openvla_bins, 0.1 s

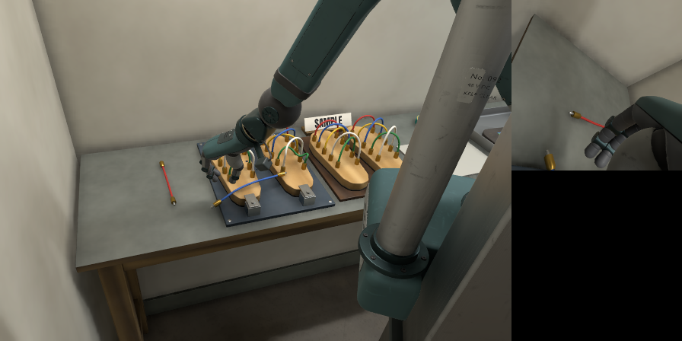R -70 14 836, 1 65 76, -97 -18 17, 23, tips 15 28 125, 21 66 125, 4 66 125. Base. Camera 612, 6 -79 -61

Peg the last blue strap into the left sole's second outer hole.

129 129 129 122 132 141 61 128 128 128 128 128 128 128 128 128 128 128 128
